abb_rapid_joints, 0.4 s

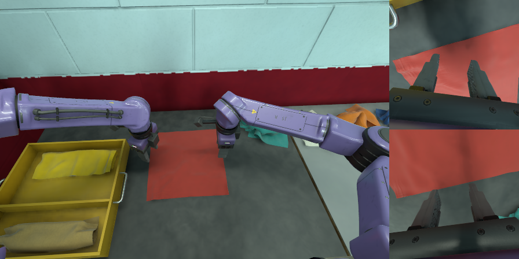R joints 81 40 91 105 48 105 -55, 478 -120 80, 2 0 -100, 100 -5 2, 49. L joints 116 34 50 107 -55 -72 -33, 475 141 79, 1 1 -100, 91 -42 1, 49. Torso joints 731. Base. Head -3 52. Camera 125 -4 640, 62 -3 -78, -5 -100 0
T_ROB_R: MoveAbsJ [80.7,40.3,91.3,105.3,47.9,105.0,-55.4], vmax, fine, tool0;
T_ROB_R: g_MoveTo 48.5;
T_ROB_L: MoveAbsJ [116.4,33.5,49.8,107.0,-55.0,-72.0,-33.1], vmax, fine, tool0;
T_ROB_L: g_MoveTo 48.9;
Set_torso [730.8];
Set_base [0.0,0.0,0.0];
Set_head [-2.9,51.6];

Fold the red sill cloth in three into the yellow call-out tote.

T_ROB_R: MoveAbsJ [79.9,35.8,91.4,94.3,48.7,103.5,-64.2], vmax, fine, tool0;
T_ROB_R: g_MoveTo 51.5;
T_ROB_L: MoveAbsJ [113.7,28.8,48.4,97.1,-51.3,-70.5,-21.3], vmax, fine, tool0;
Set_head [-3.0,51.6];
